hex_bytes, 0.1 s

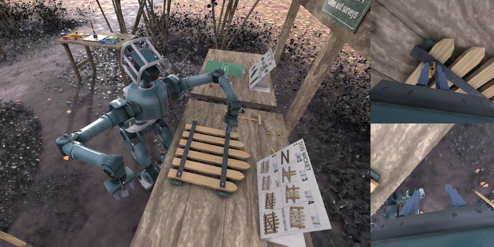R -255 780 383, -1 100 0, -70 0 -71, 64. L 310 851 858, 0 100 0, 20 0 -98, 16. Base. Camera 922, 1 68 73, 100 -2 0

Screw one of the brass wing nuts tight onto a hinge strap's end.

8008008008008008006A380C7FF80F802819819FFF800800800
